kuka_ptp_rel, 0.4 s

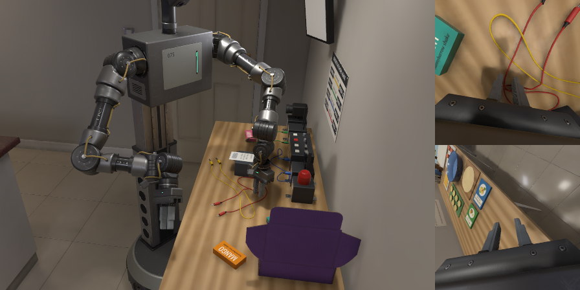R joints 21 43 -49 110 44 -93 97, 531 -421 149, 48 -46 -75, -86 -7 -51, 30. L joints 79 0 -122 66 -53 3 66, 543 53 53, 0 -5 -100, -100 7 0, 20. Torso joints 931. Base. Camera 1285 -963 962, -61 63 -48, 71 71 2

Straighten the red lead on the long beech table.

R: PTP_REL {A1 -0.24, A2 -0.23, A3 0.50, A4 -0.20, A5 0.07, A6 0.18, A7 -0.47}
L: PTP_REL {A1 -3.80, A2 -2.87, A3 -2.68, A4 -7.74, A5 2.30, A6 1.85, A7 -3.43}
